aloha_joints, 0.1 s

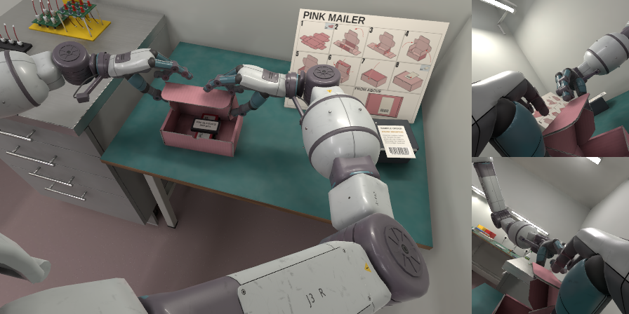R joints 50 45 -43 72 -38 78 86, 665 -214 177, -3 74 -67, -3 67 74, 56, tips 21 6 153, 21 110 154, 9 54 93. L joints 55 36 -62 93 128 -25 -75, 683 -74 182, 22 -68 -70, -21 67 -71, 55, tips 21 -7 153, 21 -110 154, 9 -54 93. Torso joints 549. Base. Camera 103 -372 740, 56 12 -82, 21 -98 0
[0.968, 0.633, -1.081, 1.630, 2.230, -0.438, -1.314, 0.46, 0.021, -0.007, 0.153, 0.021, -0.110, 0.154, 0.009, -0.054, 0.093, 0.872, 0.781, -0.745, 1.256, -0.662, 1.362, 1.495, 0.47, 0.021, 0.006, 0.153, 0.021, 0.110, 0.154, 0.009, 0.054, 0.093, 0.549, 0.000, 0.000, 0.000]

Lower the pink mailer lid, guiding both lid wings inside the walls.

[0.946, 0.632, -1.075, 1.635, 2.232, -0.434, -1.333, 0.44, 0.022, -0.009, 0.154, 0.021, -0.110, 0.154, 0.009, -0.054, 0.093, 0.855, 0.782, -0.743, 1.260, -0.660, 1.359, 1.479, 0.45, 0.021, 0.008, 0.153, 0.021, 0.110, 0.154, 0.009, 0.054, 0.092, 0.549, 0.000, 0.000, 0.000]
